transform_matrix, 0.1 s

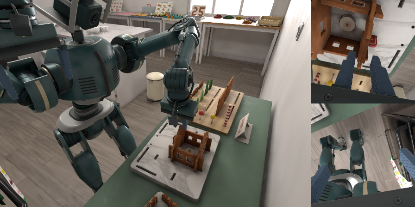R 270 -240 392, 0 0 -100, 0 -100 0, 110. L 455 73 157, -4 25 -97, -98 -18 0, 24. Base. Camera 700 -355 573, -54 64 -55, 77 64 -1
right matrix: 1.000 -0.001 0.000 0.270 -0.001 -1.000 0.001 -0.240 0.000 -0.001 -1.000 0.392; gripper: 0.110
left matrix: 0.178 -0.983 -0.041 0.455 -0.952 -0.182 0.248 0.073 -0.251 -0.005 -0.968 0.157; gripper: 0.024
base: 0.000 0.000 0.000

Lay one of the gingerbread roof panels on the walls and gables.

right matrix: 1.000 -0.001 0.000 0.270 -0.001 -1.000 0.001 -0.239 0.000 -0.001 -1.000 0.393
left matrix: 0.177 -0.983 -0.041 0.458 -0.953 -0.182 0.242 0.094 -0.246 -0.004 -0.969 0.185
